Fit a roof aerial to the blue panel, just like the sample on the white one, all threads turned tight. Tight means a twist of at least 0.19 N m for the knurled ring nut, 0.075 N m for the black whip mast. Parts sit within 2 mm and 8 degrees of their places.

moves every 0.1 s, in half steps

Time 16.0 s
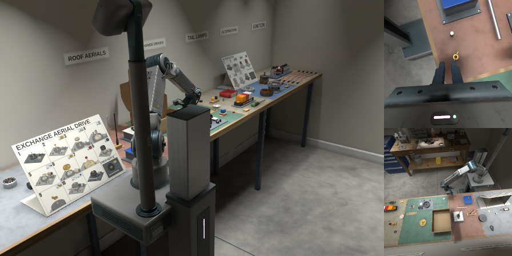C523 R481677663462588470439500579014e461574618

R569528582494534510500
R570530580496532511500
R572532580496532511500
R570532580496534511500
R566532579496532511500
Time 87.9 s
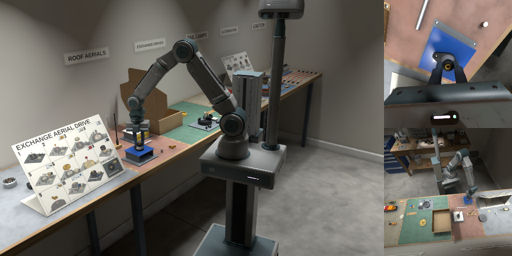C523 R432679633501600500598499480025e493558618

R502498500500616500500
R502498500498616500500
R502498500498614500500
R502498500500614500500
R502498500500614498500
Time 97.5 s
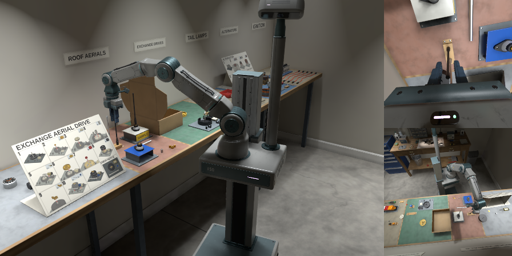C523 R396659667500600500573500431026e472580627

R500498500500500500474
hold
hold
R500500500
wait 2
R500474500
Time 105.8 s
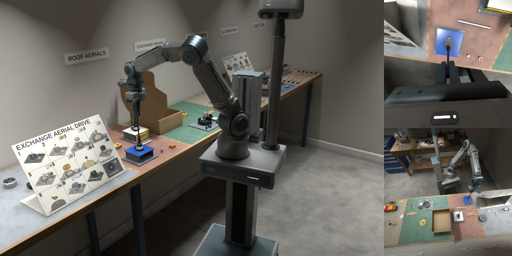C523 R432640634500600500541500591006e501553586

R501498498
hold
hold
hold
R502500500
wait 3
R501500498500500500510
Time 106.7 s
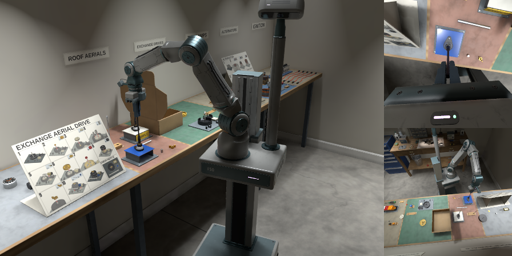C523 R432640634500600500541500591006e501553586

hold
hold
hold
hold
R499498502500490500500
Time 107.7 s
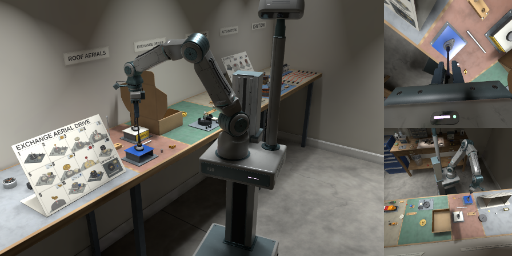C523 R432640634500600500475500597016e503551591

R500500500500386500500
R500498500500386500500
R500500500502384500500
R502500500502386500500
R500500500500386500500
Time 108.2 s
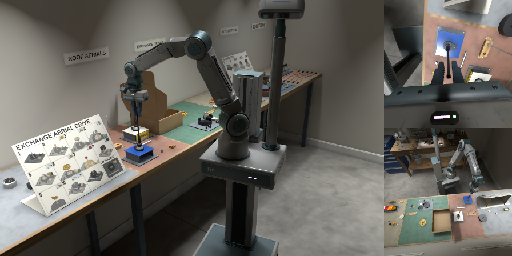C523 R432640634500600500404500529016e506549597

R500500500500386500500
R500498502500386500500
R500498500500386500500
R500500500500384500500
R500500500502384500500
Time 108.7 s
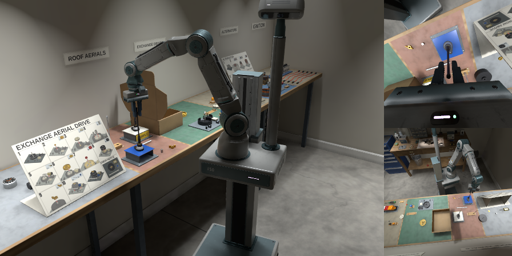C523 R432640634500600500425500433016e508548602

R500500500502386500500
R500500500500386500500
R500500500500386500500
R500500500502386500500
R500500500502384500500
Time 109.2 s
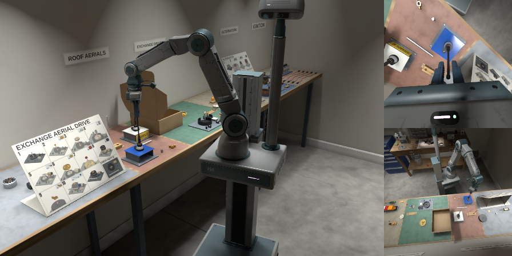C523 R432640634500600500517500402016e509548606

R500500500500384500500
R500500500500386500500
R500500500500386500500
R500500500502386500500
R500500500502386500500
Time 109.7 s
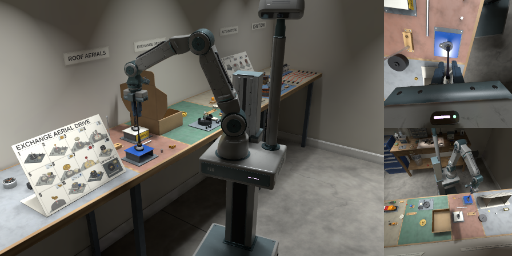C523 R432640634500600500593500464016e510548609

R500500500500384500500
R500500500500384500500
R500500500500386500500
R500500500500386500500
R500500500500386500500
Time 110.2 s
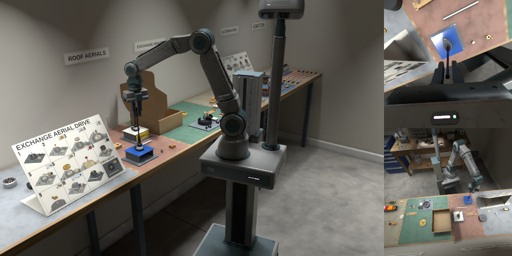C523 R432640634500600500579500561016e511547612

R500500500502386500500e507500519
R500500500502414500500
R502498500500458500500
R500500500498488500500
R500500498500498500484
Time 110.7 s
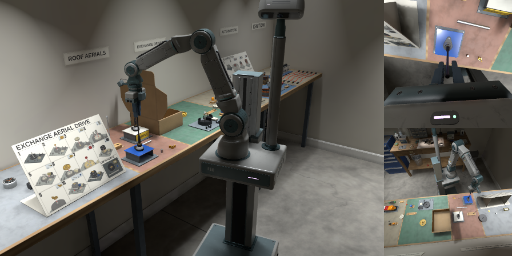C523 R432640634500600500541500591016e511548615

R500500500
hold
hold
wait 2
R500500500500544500500
R500500500498588500500
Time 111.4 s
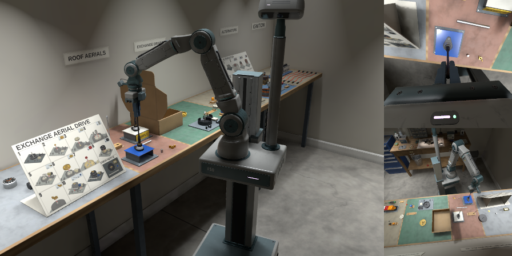C523 R432640634500600500550500587006e511548614

R500500500499610502500
R500500502500610502500
R500500502500610500500
R500500502500612500500
R502500501498612500500
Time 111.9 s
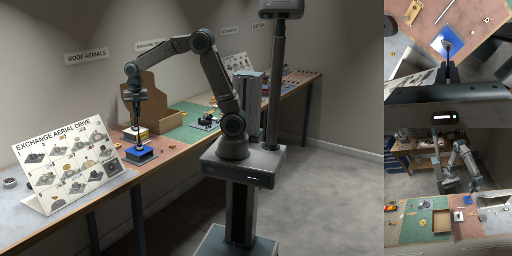C523 R432640634500600500600500507006e510547611

R502498501498610500500
R502498501498610500500
R502498501500610500500
R502498501500612500500
R502498501498612500500
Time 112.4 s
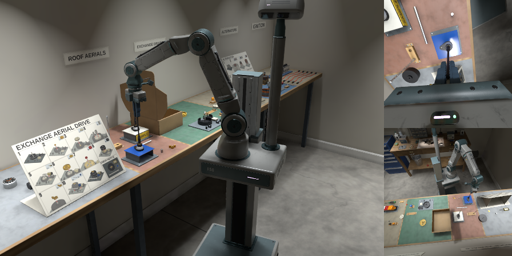C523 R432640634500600500560500420006e509548608

R502498500498610500500
R502498500500610500500
R502498501500610500500
R502498501500610500500
R502498500498610500500
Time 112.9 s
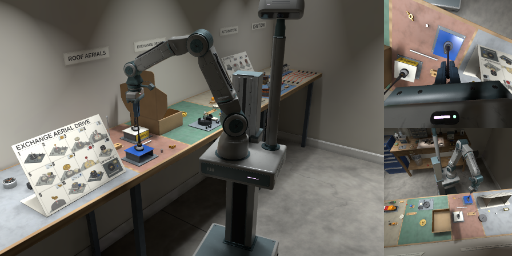C523 R432640634500600500477500403006e508548604

R502498500498612500500
R502498500500612500500
R502498500500610500500
R502498500500610500500
R502498500500610500500
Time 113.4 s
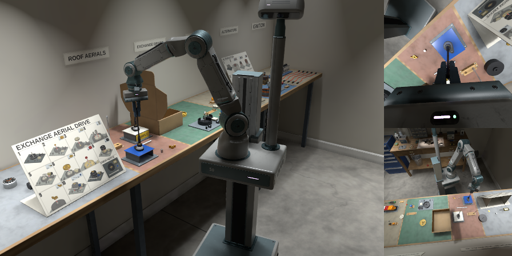C523 R432640634501600500403501476006e507549600

R502498500500610500500
R500498500500610502500e497502488
R500498500500612502500
R500498500498612500500
R500498500498610500500
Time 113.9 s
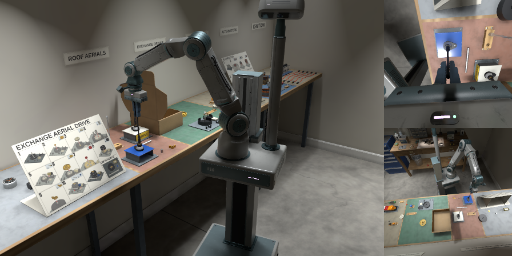C523 R432640634500600500420500560006e505550596

R502498500500610500500
R502498500500610500500
R500498500500610500500
R500498500500610500500
R500498500500604500500
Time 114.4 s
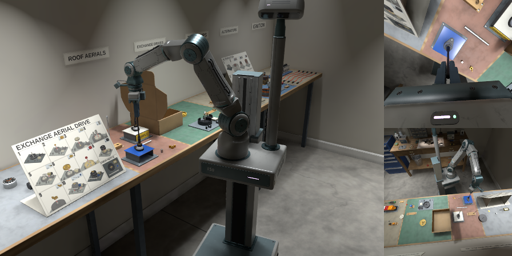C523 R432640634500600500506500600006e502552589

R500498500500568500500e487512472
hold
hold
hold
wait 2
R502496500
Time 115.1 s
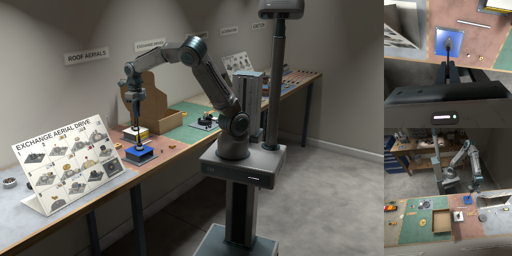C523 R432640634500600500544500590006e500554585

hold
hold
R500496500500500500510
hold
hold
hold
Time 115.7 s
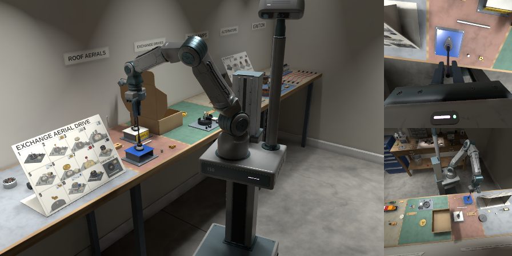C523 R432639634500600500544500590016e501554585

R502502500500492500500
R502502500500476500500
R500502500500448500500
R500500500500416500500
R500500500500394500500
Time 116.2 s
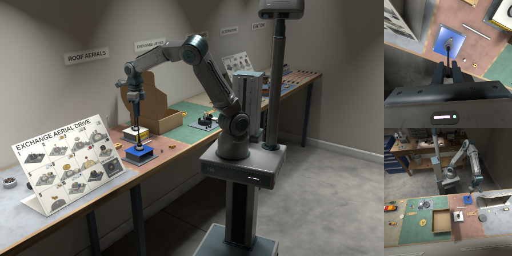C523 R432640634500600500510500600016e502552588

R500498502502386500500
R500498500502384500500
R500500500500384500500
R502500500500386500500
R500500502500386500500
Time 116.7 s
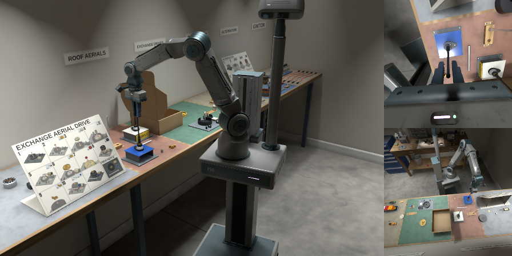C523 R432640634500600500427500568016e505550596

R500500500500384500500
R500500500500384500500
R500500500500386500500
R500498500502386500500
R500500500500384500500
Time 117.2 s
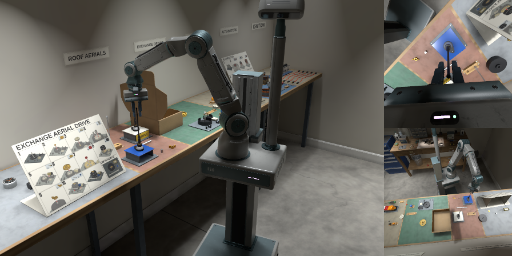C523 R432640634500600500404500473016e507549601

R500500500500384500500
R500500500500386500500
R500500500502386500500
R500500500500384500500
R500500500500384500500
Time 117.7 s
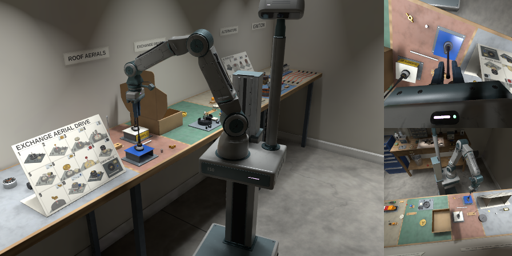C523 R432640634500600500484500401016e508548605

R500498500500384500500
R502500500502386500500
R500500500502386500500
R500500500500384500500
R500500500500384500500
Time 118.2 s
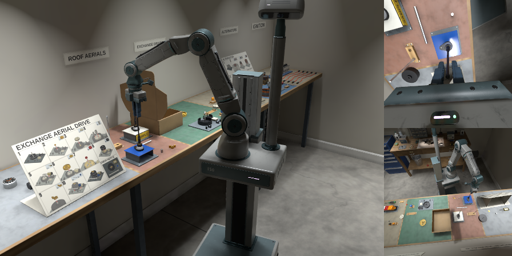C523 R432640634500600500576500435016e510548608

R500500500500384500500
R500500500500386500500
R500500500500386500500
R500500500500384500500
R500500500500384500500
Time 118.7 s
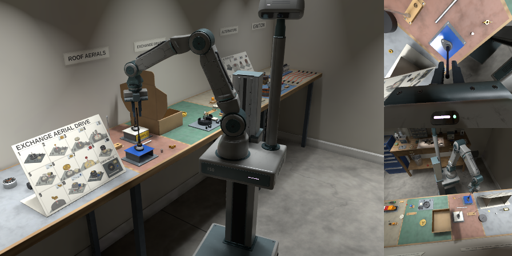C523 R432640634500600500595500532016e510548611

R500500500500384502500
R500500500502386501500
R500498500502410500500
R500500500500452500500
hold
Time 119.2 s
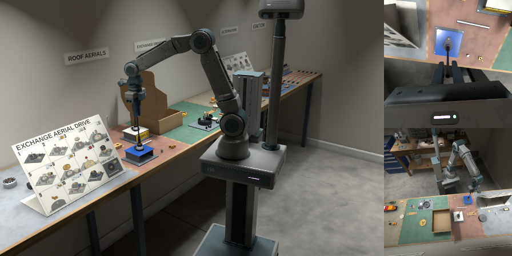C523 R432640634500600500541500591016e511547613

hold
R500498500500502500484
hold
hold
hold
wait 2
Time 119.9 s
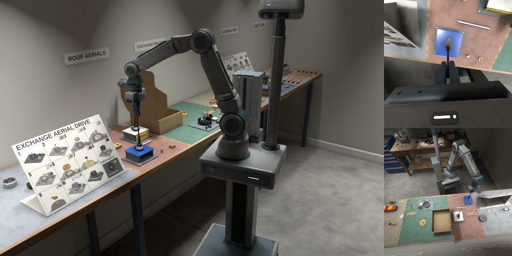C523 R432640634500600500541500591006e511547613

R500500500500544500500
R500500500500588500500
R500500500500610500500
R500500502498610500500e499500496
R500500502498610500500
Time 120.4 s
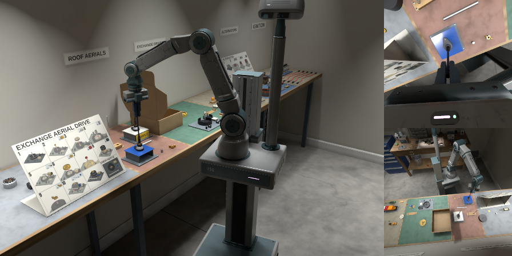C523 R432640634500600500590500544006e511547612

R500498502498612500500
R502498501500612500500
R502498501500612500500
R502498501498610500500
R502498501498610500500
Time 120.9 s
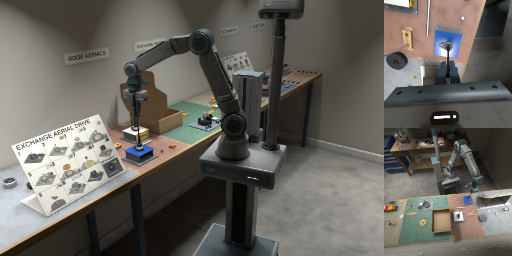C523 R432640634500600500586500449006e510548609

R502498501498612500500
R502498501500612500500
R502498501500612500500
R502498501500610500500
R502498501498610500500
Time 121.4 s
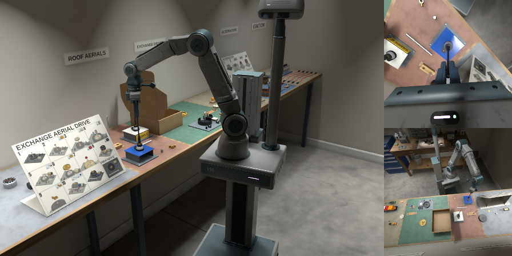C523 R432640634500600500505500400006e508548605

R504498499498612500500
R504498499500612500500
R502498500500612500500
R502498500498610500500
R502498500498610500500
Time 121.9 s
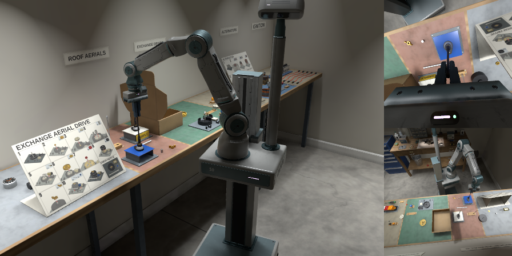C523 R432640634500600500425500434006e507549601

R502498500500612500500
R502498500500612500500
R502498500500610500500
R502498500500610500500e497502486
R502498500500612500500
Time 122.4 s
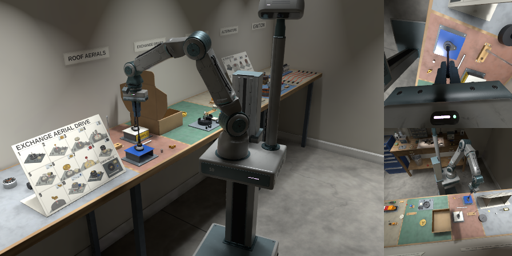C523 R432640634501600500406500535006e505550597

R502498500500612500500
R500498498500610500500
R500498498500610500500
R500498500500610500500
R500498500500612500500
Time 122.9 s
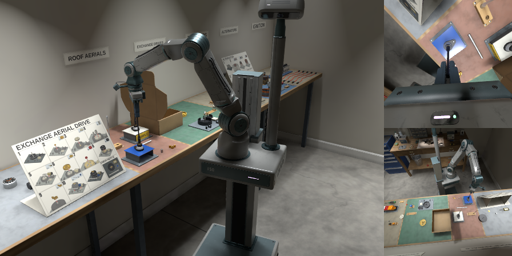C523 R432640634500600500478501598006e503551591

R500498500500612500500
R500498500500604500500
R500498500500566500500
R500498500500526500500e494506485
hold
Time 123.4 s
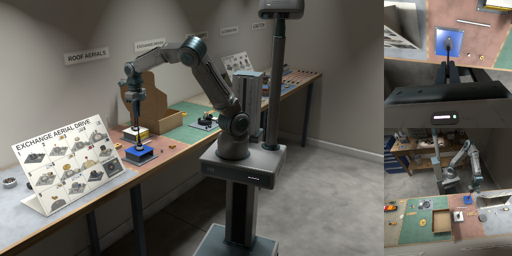C523 R432640634500600499546501589006e500554585

hold
R500498500500500500510
hold
hold
hold
R502500500500496500500
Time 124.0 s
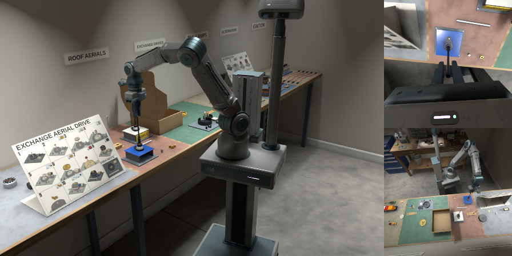C523 R432640634500600500546500589016e500554584

R502500500500482500500
R500502500502464500500
R500502502502432500500
R500500500500404500500
R500498500500388500500
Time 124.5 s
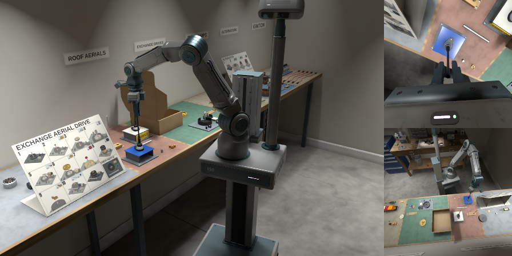C523 R432640634500600500503500600016e502552588

R500500502500384500500
R500500500500384500500
R500500500500384500500
R500498500500384500500
R500500500500384500500
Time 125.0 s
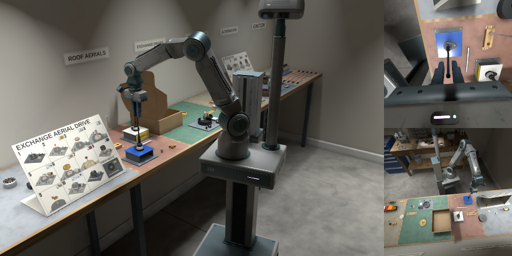C523 R432640634500600500415500553016e505550595

R500500500500386500500
R500500500500386500500
R500500500500384500500
R500500500500384500500
R500500500500384500500
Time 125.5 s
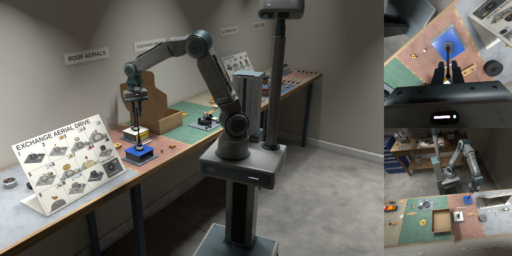C523 R432640634500600500411500455016e507549601

R502500501502384500500
R500500500502384500500
R500500500500386500500
R500498500500386500500
R500498500500384500500
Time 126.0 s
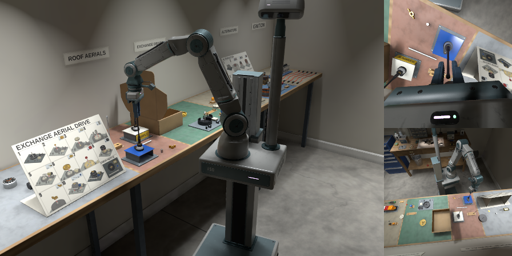C523 R432640634500600500493500400016e508548605

R500500500500384500500
R500500500500384500500
R500500500500384500500
R500500500500384500500
R500500500502384500500
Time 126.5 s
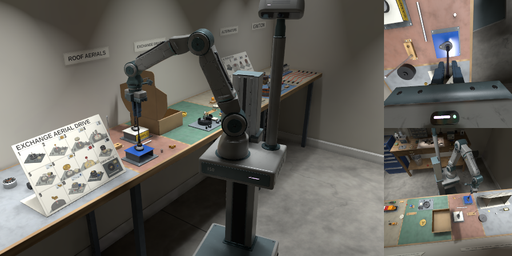C523 R432640634500600500576500435016e509548608

R500500500502384501500
R502500500500384500500
R500500500500386500500
R498500500500386500500
R500500500500384500500
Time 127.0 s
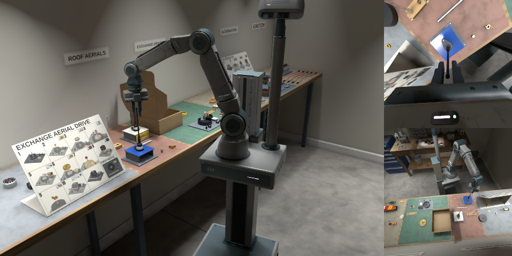C523 R432640634500600500591500540016e510547611

R502500500500384500500
R500500500500392500500
R500500500500430500500
R500500500500472500500
hold
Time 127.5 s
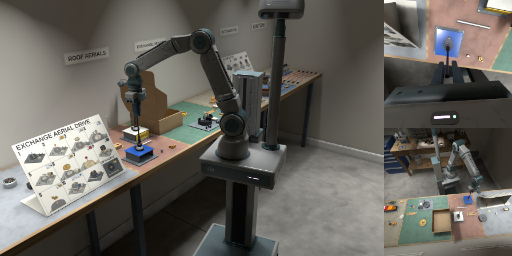C523 R432640634500600500541500591016e511547613

R500500500500500500484
hold
hold
hold
hold
hold
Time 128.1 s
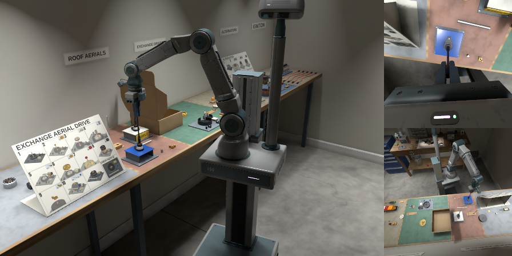C523 R432640634500600500541500591006e511547613

R500500500500544500500
R500500500500588500500
R500500500500610500500
R500500502500612500500
R500500502500612500500
